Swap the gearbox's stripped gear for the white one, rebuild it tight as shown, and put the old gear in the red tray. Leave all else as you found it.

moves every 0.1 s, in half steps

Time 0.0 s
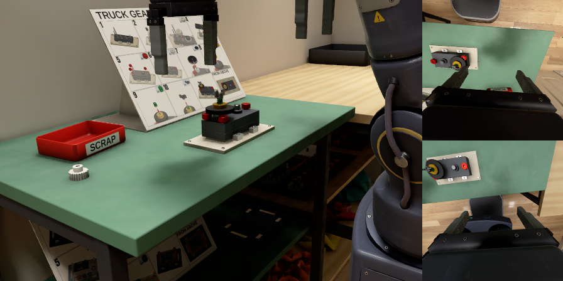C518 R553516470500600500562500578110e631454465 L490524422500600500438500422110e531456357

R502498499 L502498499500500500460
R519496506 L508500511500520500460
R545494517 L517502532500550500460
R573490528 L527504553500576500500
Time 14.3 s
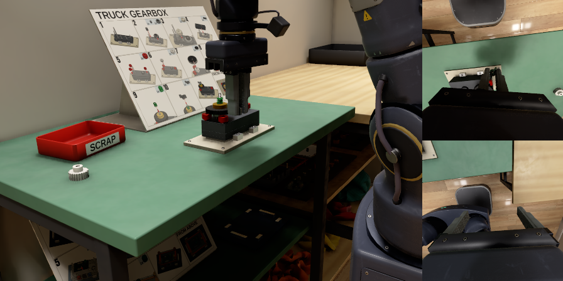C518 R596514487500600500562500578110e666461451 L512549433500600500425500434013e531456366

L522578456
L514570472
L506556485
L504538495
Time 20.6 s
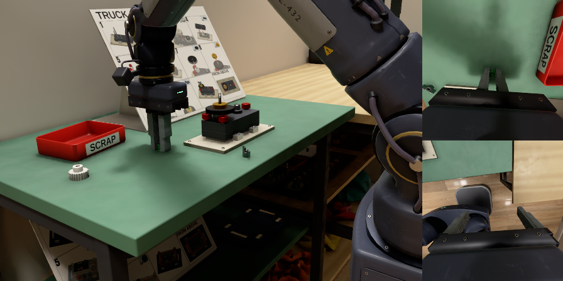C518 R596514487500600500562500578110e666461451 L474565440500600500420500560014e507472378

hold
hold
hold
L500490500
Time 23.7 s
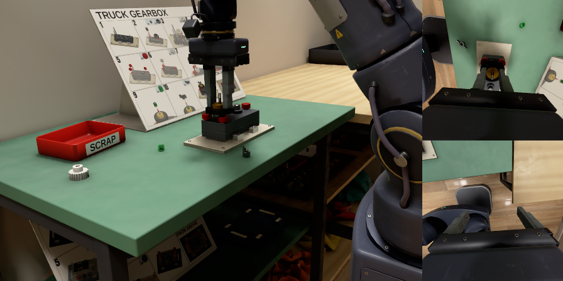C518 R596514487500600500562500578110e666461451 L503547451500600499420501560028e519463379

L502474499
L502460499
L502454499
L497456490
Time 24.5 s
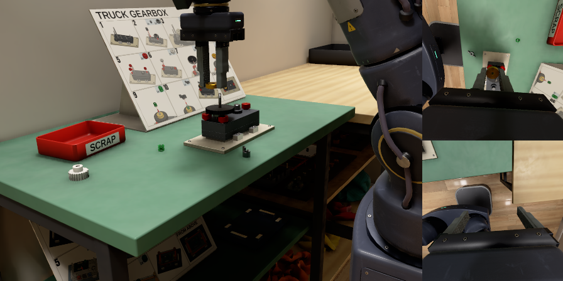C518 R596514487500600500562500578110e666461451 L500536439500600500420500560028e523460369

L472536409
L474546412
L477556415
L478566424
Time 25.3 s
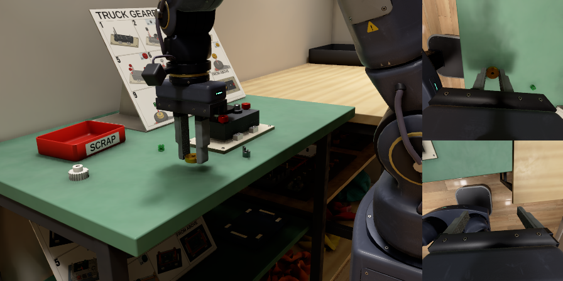C518 R596514486500600500562500578110e666461451 L491562412500600499420501560028e523459356

L501532494
L502516499
hold
L502500499
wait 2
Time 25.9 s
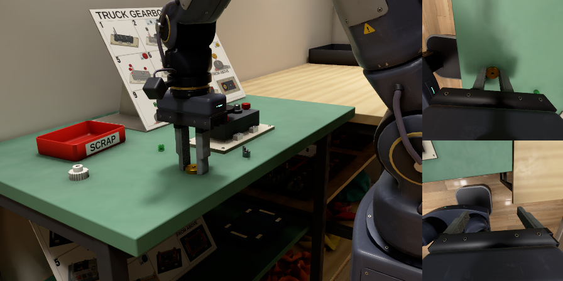C518 R596514487500600500562500578110e666461451 L491565412500600499420500560028e521460357

L502500499502500499536
hold
hold
hold
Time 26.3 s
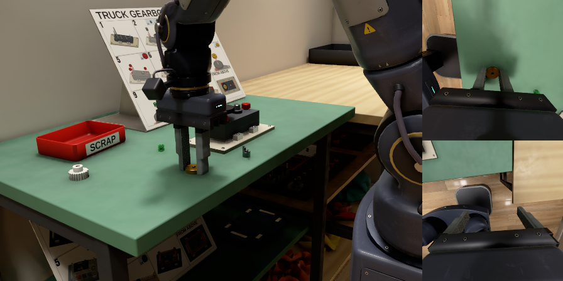C518 R596514486500600500562500578110e666461451 L491565412501600500420500560028e521460357

hold
hold
hold
L500498500
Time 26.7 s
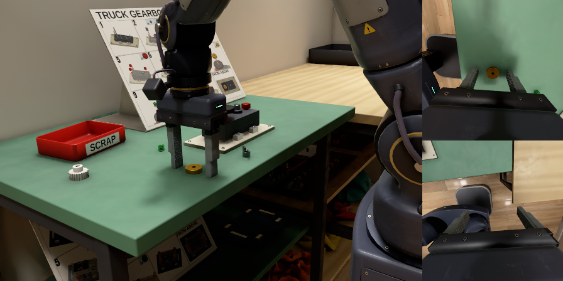C518 R596514486500600500562500578110e666461451 L491566412501600500420500560064e521460357

L500492500
L502480499
L505458506
L508428521
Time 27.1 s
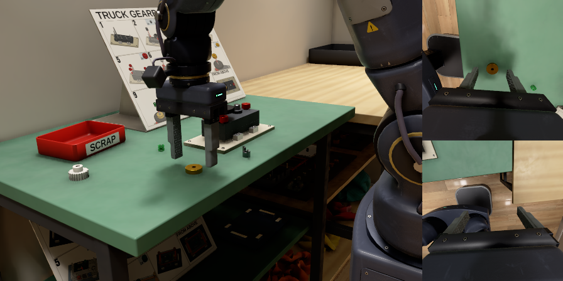C518 R596514486500600500562500578110e666461451 L492559413501600500420500560064e523459356

L514414542
L519416563
L528428581
L530440590
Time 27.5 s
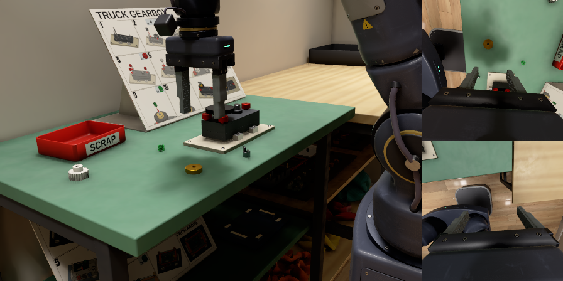C518 R596514486500600500562500578110e666461451 L496543428501600500420500560064e525458358

L531452599
L531466599
L530484590
L523506568
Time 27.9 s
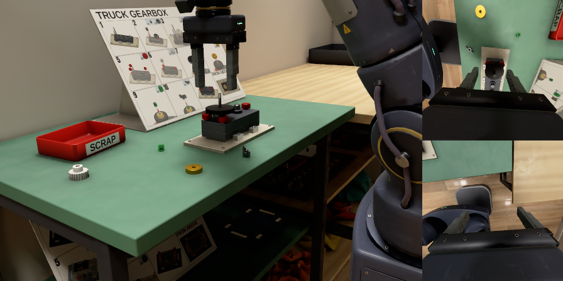C518 R596514487500600500562500578110e666461451 L502537447501600500420501560064e522461372

L515532541501500502500
L508552517
L501556502e482514513
L499544498
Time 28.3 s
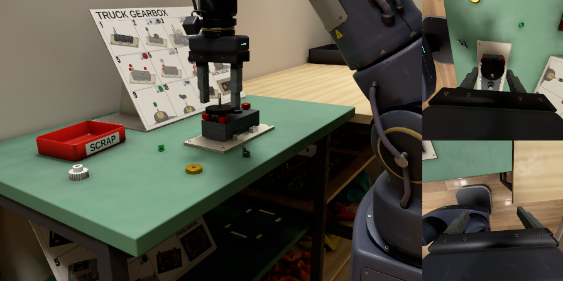C518 R596514487500600500562500578110e666461451 L503547451500600500420500560064e519463378

L500526497
hold
L500502497
hold
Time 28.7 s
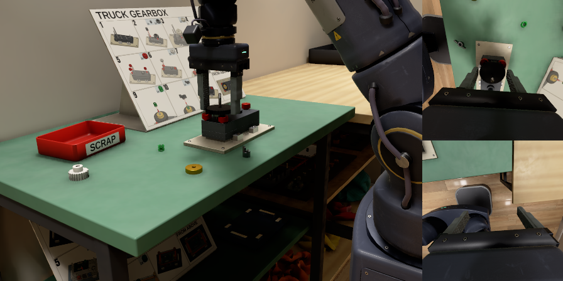C518 R596514487500600500562500578110e666461451 L503550451500600500420500560064e518464379

hold
L502498499500500500480
hold
hold
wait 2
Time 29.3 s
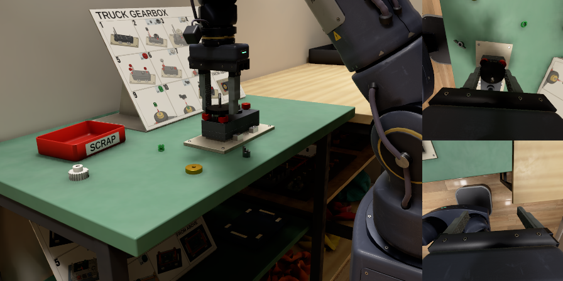C518 R596514487500600500562500578110e666461451 L503550451500600500420500560054e518464379

hold
L500488497
L500468497
L502452499
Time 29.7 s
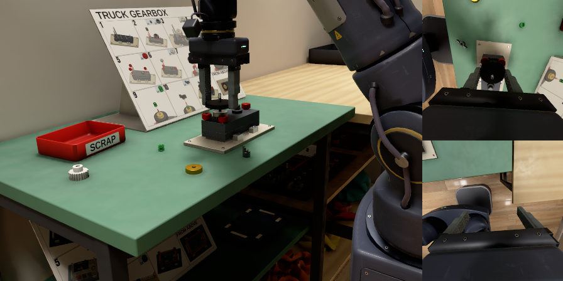C518 R596514487500600500562500578110e666461451 L503546451500600500420500560054e519464378

L502444499
L499438496
L494424489
L486432478
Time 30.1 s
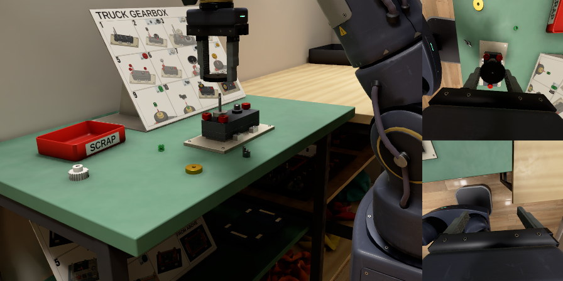C518 R596514487500600500562500578110e666461451 L503532450500600500420500560054e521462375

L475460463
L465502449
L457540439
L457568439
